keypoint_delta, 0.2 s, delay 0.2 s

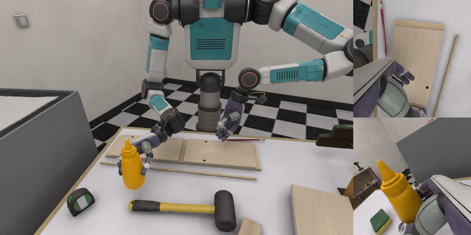R -157 436 442, -10 42 -90, -99 0 11, 53, tips 14 15 122, 20 81 123, 4 84 123, -13 83 120, -28 79 107. L 142 435 612, -72 52 -46, -33 -84 -42, 61, tips 15 -10 122, 21 -86 123, 4 -86 123, -13 -86 120, -27 -87 105. Camera 555, -3 50 86, 100 5 0

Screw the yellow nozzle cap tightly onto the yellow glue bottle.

R496499495465499499496500506t504540484i500475496m500487498r501492500l500500500 L510512521495472498486487494t500500500i499500500m500500500r500501499l500500500
